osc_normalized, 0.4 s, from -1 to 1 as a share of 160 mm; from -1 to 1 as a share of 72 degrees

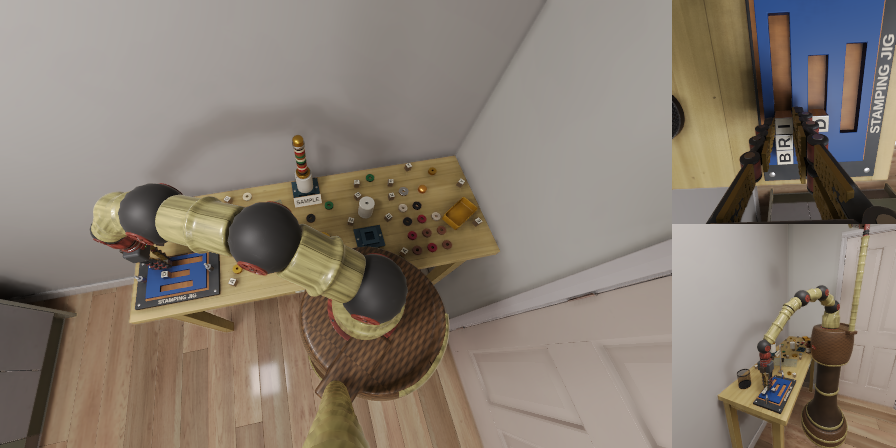R 716 275 60, -1 0 -100, -75 66 1, 21. Camera 21 148 1067, 26 -35 -90, -79 -62 1

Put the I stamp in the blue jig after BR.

[0.006, 0.001, 0.063, -0.001, 0.002, -0.003, 0.45]
